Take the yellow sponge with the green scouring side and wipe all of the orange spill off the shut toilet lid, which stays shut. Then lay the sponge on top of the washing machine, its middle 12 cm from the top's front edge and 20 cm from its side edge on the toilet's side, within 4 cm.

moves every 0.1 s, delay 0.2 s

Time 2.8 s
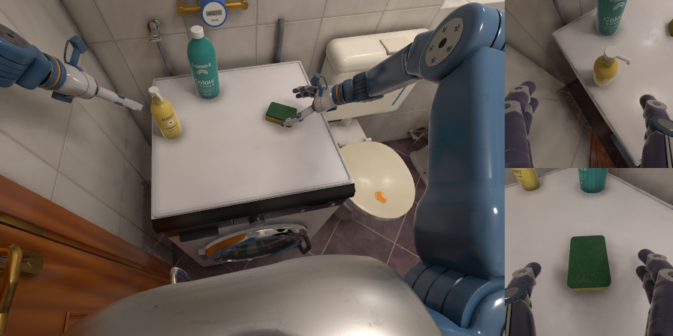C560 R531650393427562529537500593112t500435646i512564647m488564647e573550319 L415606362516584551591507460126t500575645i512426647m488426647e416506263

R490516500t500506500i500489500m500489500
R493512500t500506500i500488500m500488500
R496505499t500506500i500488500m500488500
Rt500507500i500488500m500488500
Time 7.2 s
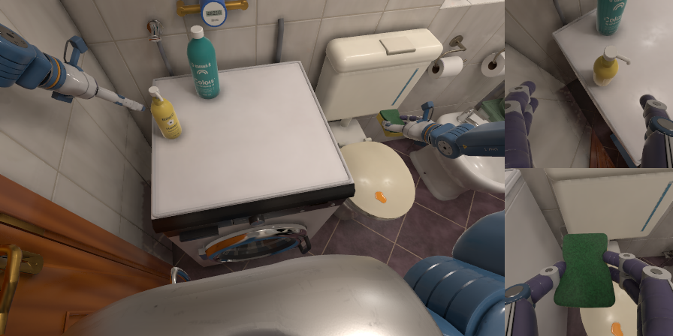C560 R627663387492561579600500510045t500465645i512525646m488528647e620562290 L415606362516584551591507460126t500575645i512426647m488426647e416506263

R544520491500518499500
R539518493500516499500
R529513494500512500500
R517507495500508500500
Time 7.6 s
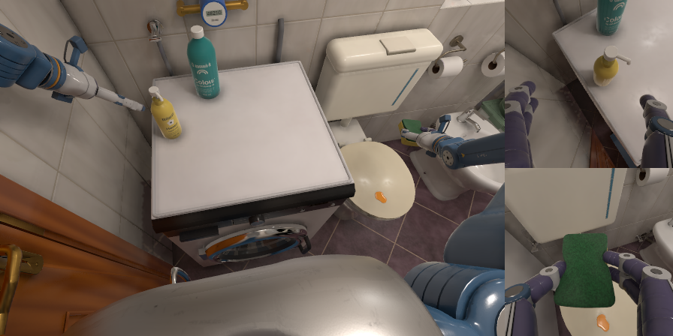C560 R647673384512561578599500484045t500465645i512525646m488528647e615570297 L415606362516584551591507460126t500575645i512426647m488426647e416506263

R507501497
hold
hold
hold
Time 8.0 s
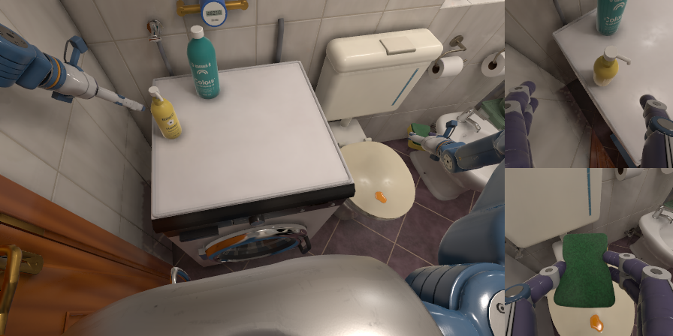C560 R652675384517561577597500478045t500465645i512525646m488528647e613573299 L415606362516584551591507460126t500575645i512426647m488426647e417506263

R500497497
hold
R500498497
R500500497
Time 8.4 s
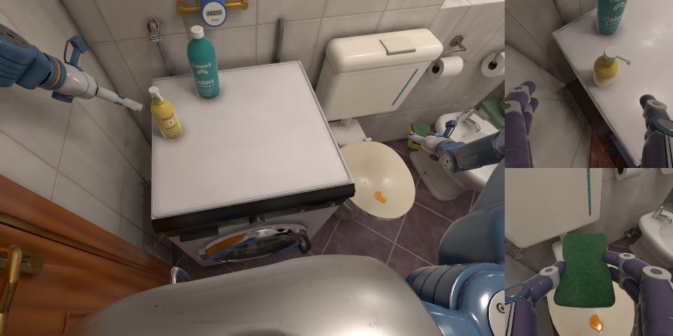C560 R652676384518561577597500478045t500465645i512525646m488528647e613573299 L415606362516584551591507460126t500575645i512426647m488426647e417506263

R499502496e488514511 Le503516517
R499504496e489516510 Le504518515
R500505496e489518510 Le504518515
R500506497e488519511 L500497498e504518515
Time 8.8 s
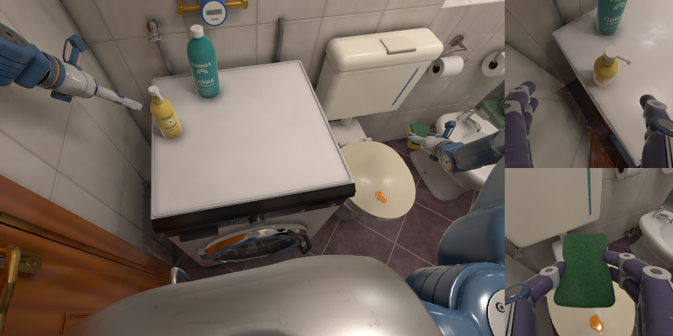C560 R652676384518561577597500478045t500465645i512525646m488528647e613573299 L415605362516584551591507459126t500575645i512426647m488426647e417506262

R500508497e488521512 Le504520514
R500510497e488523511 L499498498e504521514
R500512497e488525511 L499498498e504522514
R500513497e488526511 Le504523514
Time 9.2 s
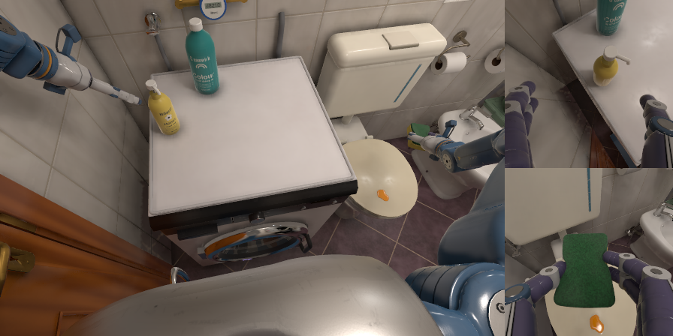C560 R652676384518561577597500478045t500465645i512525646m488528647e613573299 L415599362516584552591507460126t500575645i512426647m488426647e418504260

R500515497e488527511 Le504525514
R500516497e488528511 Le505526513
R500517496e488529511 Le505526514
R500518496e488529511 Le504526514
